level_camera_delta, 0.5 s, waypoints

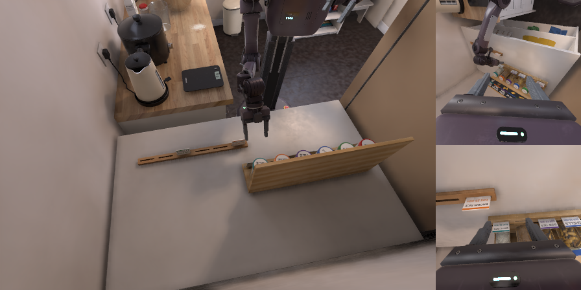R 132 769 481, 9 84 -53, 98 0 18, 75. L 411 450 807, -47 76 -44, 84 54 5, 80. Base. Camera 862, -4 87 50, 100 4 0

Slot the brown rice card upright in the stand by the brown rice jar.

R423501531500501500500 L500500500 B500500500
